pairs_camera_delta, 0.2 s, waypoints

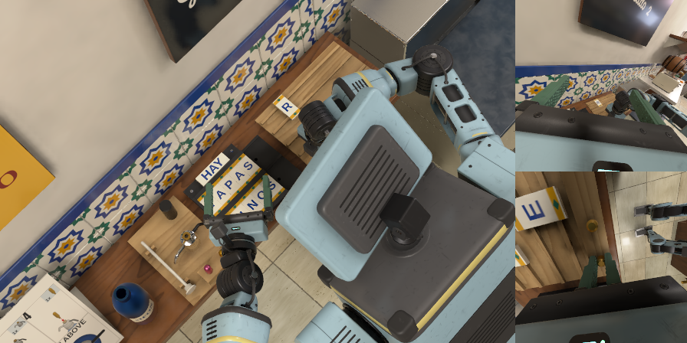R 167 -47 2003, 13 36 93, 72 61 -33, 15. L -41 30 1592, -3 -88 47, 97 -13 -18, 110. Base. Camera 1887, -12 -35 -93

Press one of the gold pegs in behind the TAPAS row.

R: position x=+0 y=+0 z=-1 rotation rx=+0.3 ry=-0.3 rz=+0.5 grip=-15 | L: position x=+0 y=+0 z=-1 rotation rx=-0.2 ry=+0.1 rz=-0.1 | base forward=+0 left=+0 turn_left=+0.0
